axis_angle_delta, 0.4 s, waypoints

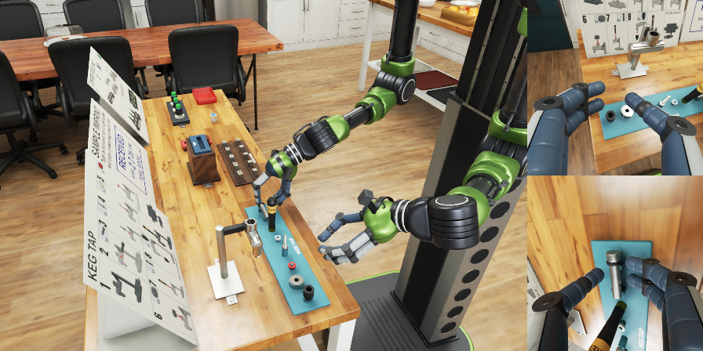R 504 -81 45, 42 2 -91, -91 -5 -42, 26, tips 0 -22 145, 12 21 147, -12 21 147. L 472 249 181, 82 -23 -53, -27 -96 0, 23, tips 0 21 146, 12 -20 146, -12 -20 146. Base. Camera 738 747 735, -22 -79 -57, -96 28 -1

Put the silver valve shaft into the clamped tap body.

right position: 0.8 0.0 -1.7; gripper: 0.0; thumb: 0.0 0.8 0.0; index: 0.0 -1.0 0.0; middle: 0.0 -1.0 0.0
left position: 0.0 0.0 0.0; gripper: 2.4; thumb: 0.0 0.0 0.0; index: 0.0 0.0 0.0; middle: 0.0 0.0 0.0
base: 0.0 0.0 0.0
